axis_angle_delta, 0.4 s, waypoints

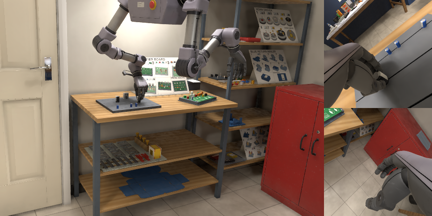R 313 -288 283, -21 -5 -98, 98 0 -21, 60, tips 15 9 125, 24 84 126, 5 84 125, -14 85 122, -36 84 110. L 150 293 52, 0 0 -100, 28 96 0, 17, tips 14 -32 124, 22 -63 125, 5 -64 125, -12 -42 57, -27 -38 53. Base. Camera -1199 -1228 564, 69 67 -27, 71 -71 6

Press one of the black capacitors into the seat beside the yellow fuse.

right position: 0.0 0.1 0.0; rotation: 0.57 -0.82 0.01 0.1; gripper: 6.0; thumb: 0.0 0.0 0.0; index: 0.0 0.0 0.0; middle: 0.0 -0.1 0.0; ring: 0.0 0.1 0.0; little: 0.0 0.0 0.0
left position: 0.0 0.1 3.4; rotation: 0.31 -0.09 0.95 0.4; gripper: 0.2; thumb: 0.3 -2.4 -0.9; index: -0.1 1.3 -0.5; middle: 0.0 1.2 -0.6; ring: 0.0 0.0 0.0; little: 0.0 -0.1 -0.1
base: 0.0 0.0 0.0
